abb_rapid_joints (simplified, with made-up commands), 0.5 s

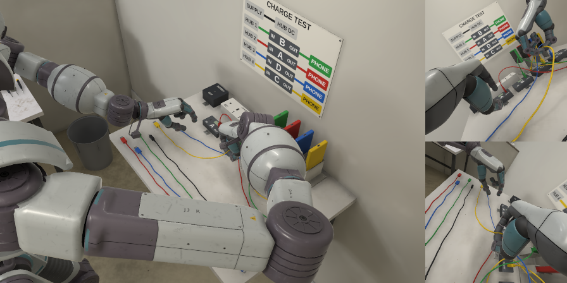R joints 89 42 -99 100 90 -39 -22, 634 -40 907, -1 0 -100, 26 97 0, 0, tips 24 48 133, 28 65 135, 9 56 78. L joints 45 61 -71 122 -28 -44 90, 612 175 898, 55 -15 -82, -79 22 -57, 15, tips 21 -33 153, 23 -83 155, 8 -54 93. Torso joints 543. Base. Camera 73 -696 1882, 41 55 -73, 80 -60 0
T_ROB_R: MoveAbsJ [88.6,42.4,-98.9,100.4,89.8,-39.0,-22.3], v10, fine, tool0;
T_ROB_R: g_MoveTo 0.0;
T_ROB_R: Set_thumb [24.2,47.7,132.8];
T_ROB_R: Set_index [27.8,64.9,135.0];
T_ROB_R: Set_middle [8.9,56.0,78.4];
T_ROB_L: MoveAbsJ [44.5,60.8,-70.8,121.8,-27.7,-44.1,90.0], v10, fine, tool0;
T_ROB_L: g_MoveTo 15.4;
T_ROB_L: Set_thumb [21.4,-32.6,153.3];
T_ROB_L: Set_index [23.0,-83.1,154.7];
T_ROB_L: Set_middle [8.0,-53.9,92.6];
Set_torso [543.1];
Set_base [0.0,0.0,0.0];

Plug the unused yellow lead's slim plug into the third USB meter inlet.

T_ROB_R: MoveAbsJ [89.9,47.0,-99.1,112.0,61.9,-41.1,21.2], v100, fine, tool0;
T_ROB_R: Set_thumb [25.0,54.5,129.8];
T_ROB_R: Set_index [28.9,58.2,131.7];
T_ROB_R: Set_middle [8.9,55.3,78.7];
T_ROB_L: MoveAbsJ [44.6,60.8,-70.8,121.8,-27.6,-44.1,90.0], v10, fine, tool0;
T_ROB_L: g_MoveTo 15.6;
T_ROB_L: Set_thumb [21.6,-32.8,153.3];
T_ROB_L: Set_index [22.7,-83.4,154.7];
T_ROB_L: Set_middle [8.0,-53.8,92.6];
Set_base [0.0,0.2,0.0];
